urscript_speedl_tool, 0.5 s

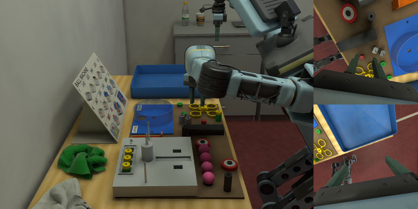R 308 433 1762, 0 100 0, 16 0 99, 110. L 154 596 1282, 0 100 0, -81 0 58, 39. Base. Camera 728, -1 42 91, 100 3 0

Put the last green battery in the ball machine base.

speedl(in_tool([0.000, 0.000, 0.000, 0.00, 0.00, 0.00]), a=5) # right
rq_move(0) # right
speedl(in_tool([-0.180, -0.087, 0.017, 0.00, 0.00, 0.09]), a=5) # left
rq_move(165) # left
set_base([0.000, 0.000, 0.000])
